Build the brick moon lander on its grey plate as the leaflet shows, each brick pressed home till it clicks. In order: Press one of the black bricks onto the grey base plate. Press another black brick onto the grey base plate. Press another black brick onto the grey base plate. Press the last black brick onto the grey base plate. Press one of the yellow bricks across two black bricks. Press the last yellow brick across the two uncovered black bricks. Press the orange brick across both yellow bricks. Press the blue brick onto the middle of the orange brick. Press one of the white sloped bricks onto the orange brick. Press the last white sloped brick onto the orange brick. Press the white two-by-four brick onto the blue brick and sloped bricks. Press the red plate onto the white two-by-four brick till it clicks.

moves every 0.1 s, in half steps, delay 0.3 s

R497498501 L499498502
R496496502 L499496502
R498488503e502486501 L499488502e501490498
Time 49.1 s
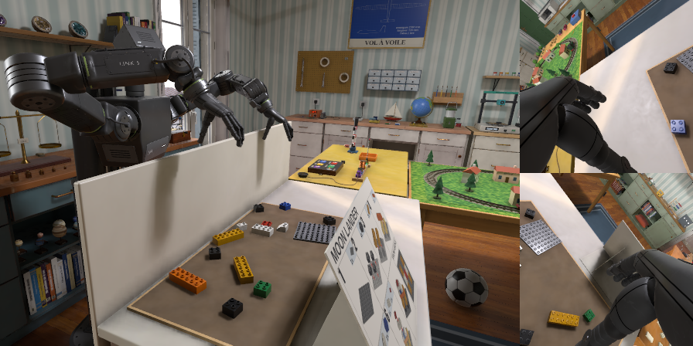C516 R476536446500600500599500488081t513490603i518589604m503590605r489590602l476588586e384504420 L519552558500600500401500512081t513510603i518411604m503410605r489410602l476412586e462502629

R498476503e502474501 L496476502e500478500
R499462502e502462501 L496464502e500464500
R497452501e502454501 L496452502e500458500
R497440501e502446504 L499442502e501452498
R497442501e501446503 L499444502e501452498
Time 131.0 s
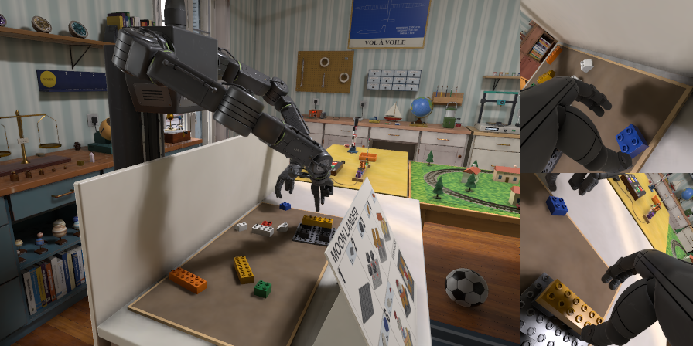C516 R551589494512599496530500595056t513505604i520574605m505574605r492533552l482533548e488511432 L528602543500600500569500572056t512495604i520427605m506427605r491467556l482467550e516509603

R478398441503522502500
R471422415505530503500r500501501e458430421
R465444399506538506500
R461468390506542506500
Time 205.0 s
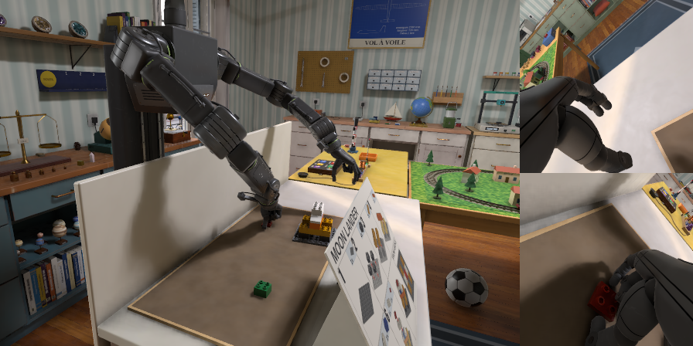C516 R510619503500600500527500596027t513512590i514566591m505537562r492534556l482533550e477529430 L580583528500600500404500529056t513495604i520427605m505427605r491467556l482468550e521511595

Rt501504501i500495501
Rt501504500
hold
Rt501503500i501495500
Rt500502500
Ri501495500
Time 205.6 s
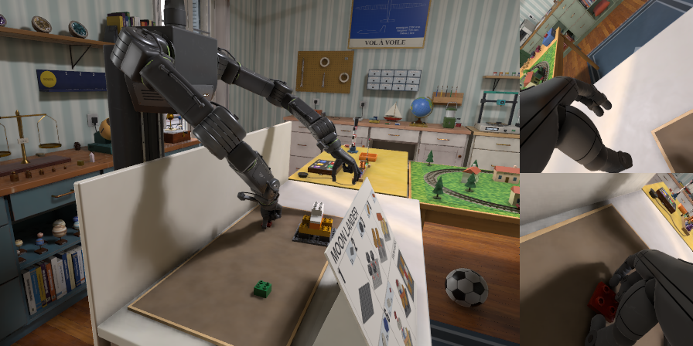C516 R510619504500600500527500596023t513515591i513565591m505537562r492534556l482533550e477529430 L580583528500600500404500529056t513495604i520427605m505427605r491467556l482468550e521511595

Rt500502500i500495500
hold
Rt500503500i500495501
Rt500499500i500499500
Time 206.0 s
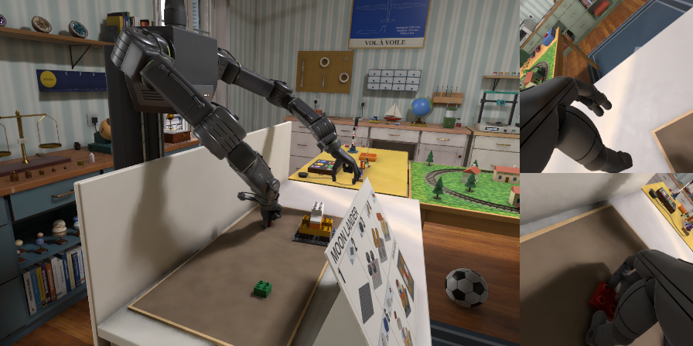C516 R510619504500600500527500596019t514518590i514562591m505537562r492534556l482533550e477529430 L580583528500600500404500529056t513495604i520427605m505427605r491467556l482468550e521511595

Rm500500499r500500499l500500499
hold
Rm500500499
Rm500500499r500500499
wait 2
R497498498
R498494499l500500499
R498488499
R497482501t500501500
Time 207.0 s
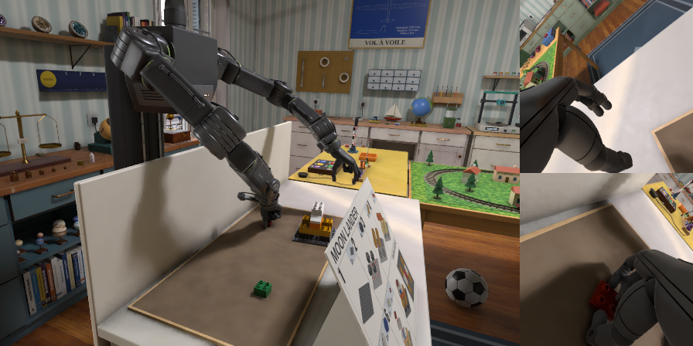C516 R510619503500600500527500596019t514518590i514561591m505537561r492534554l482533549e477529430 L580583528500600500404500529056t513495604i520427605m505427605r491467556l482468550e521511595

R497470501i500499500
R497458501
R499434497500504500500
R505414496500510500500
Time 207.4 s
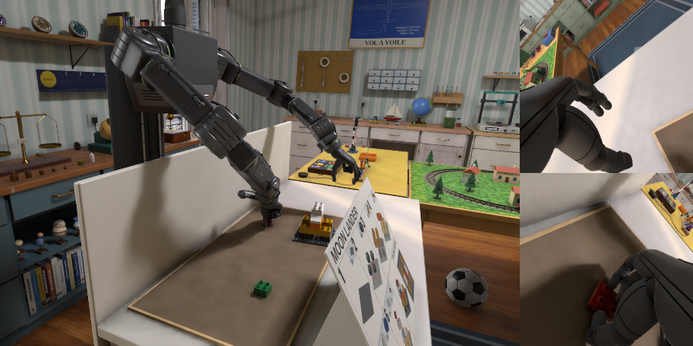C516 R510615504500600500527500596018t514518591i514561591m505537561r492533554l482533548e477528429 L580583528500600500404500529056t513495604i520427605m505427605r491467556l482468550e521511595

R514410490500520500500
R525418487500532500500
R529438485502538501500
R531454484502542501500
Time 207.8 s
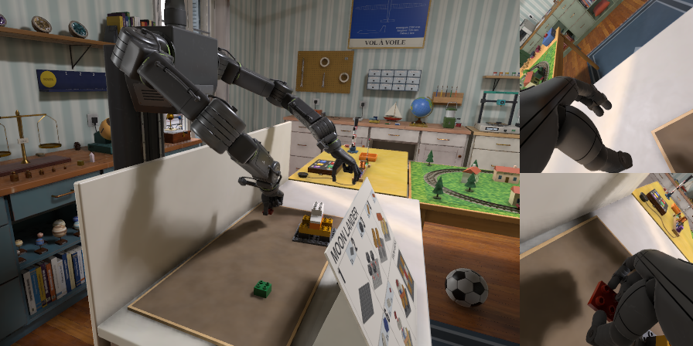C516 R512603503500600500533500594018t514518591i514560591m505537561r492533554l482533548e476523423 L580583528500600500404500529056t513495604i520427605m505427605r491467556l482468550e521511595

R532468483500542500500
R535474482498544499500
R535480482501544498500
R535484482501544498500
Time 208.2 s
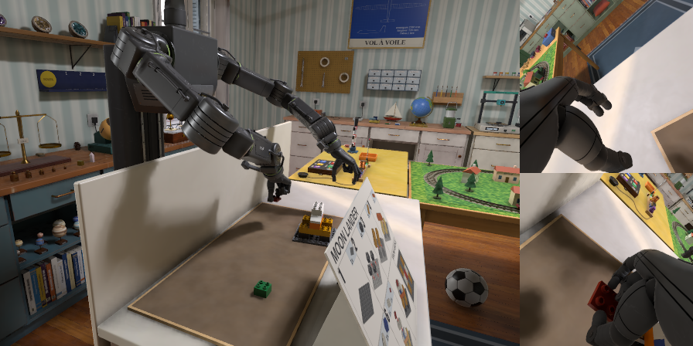C516 R518593500499600500556500583018t514518591i514560591m505537561r492533554l482533548e473524418 L580583528500600500404500529056t513495604i520427605m505427605r491467556l482468550e521511595

R533488481501544498500
R532488483498542499500e495516511
R532488483498542499500e499512513
R534488484498542499500e502512515
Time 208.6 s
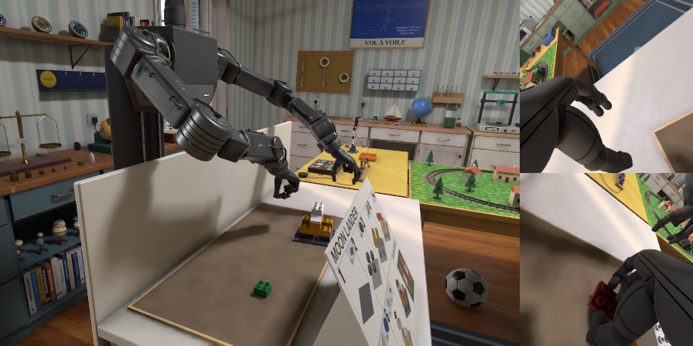C516 R525590496500600500578500562018t514518591i514560591m505537561r492533554l482533548e469528419 L580583528500600500404500529056t513495604i520427605m505427605r491467556l482468550e521511595

R534490484500544500500e501514517
R532490483501544498500
R532488483501542498500
R532488483498542499500
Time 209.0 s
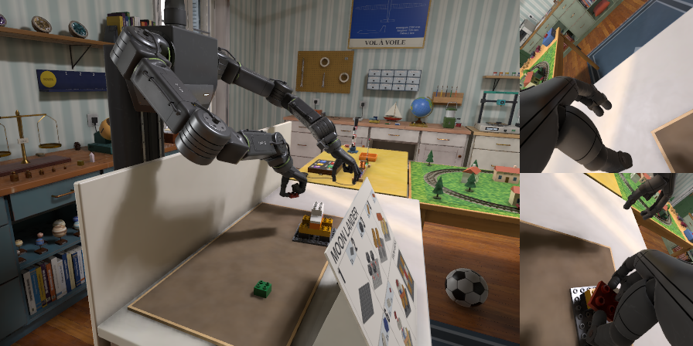C516 R531588494499600500591501542018t514518591i514560591m505537561r492533554l482533548e469530421 L580583528500600500404500529056t513495604i520427605m505427605r491467556l482468550e521511595

R532488483498542499500
R534488484498544499500
R532490483500544500500
R532492483500542500500
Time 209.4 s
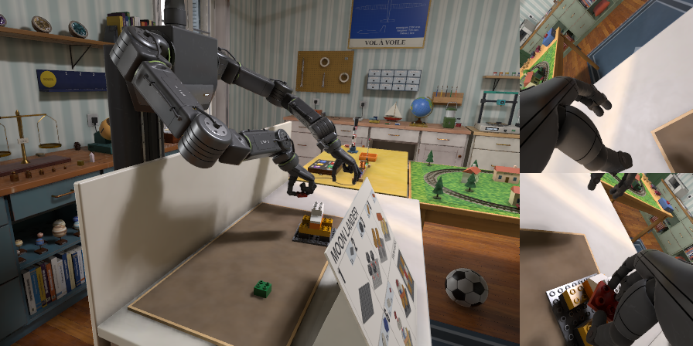C516 R537586491500600500599500516018t514518591i514560591m505537561r492533554l482533548e470533426 L580583528500600500404500529056t513495604i520427605m505427605r491467556l482468550e521511595

R532500483498542499500
R532510483498542499500e518504538
R527522487498534499500
R519528489498526499500
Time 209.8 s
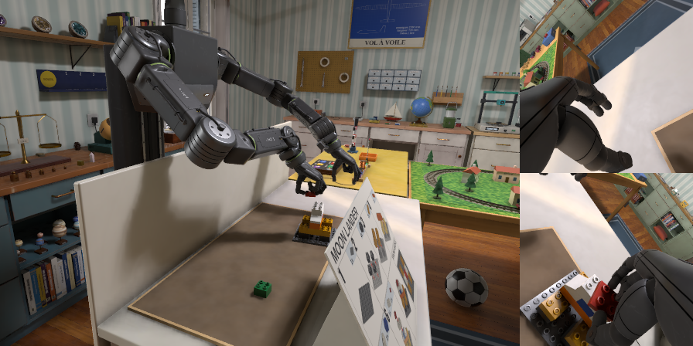C516 R545586487499600500599501485018t514518591i514560591m505537561r492533554l482533548e472535431 L580583528500600500404500529056t513495604i520427605m505427605r491467556l482468550e521511595

R509522494
R502508497501506498500
hold
hold
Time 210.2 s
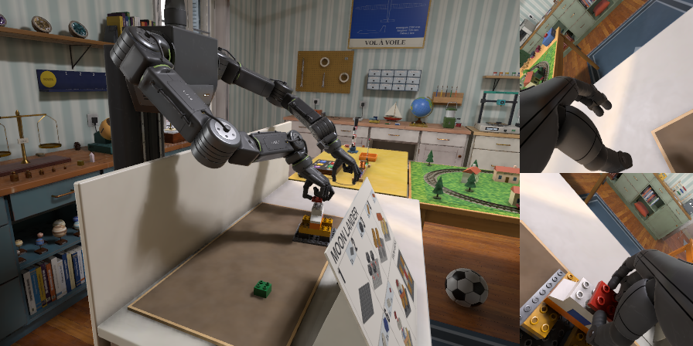C516 R548590486499600500596501471018t514518591i514560591m505537561r492533554l482533548e474536437 L580583528500600500404500529056t513495604i520427605m505427605r491467556l482468550e521511595

hold
R498504499
R498508499
R498512499
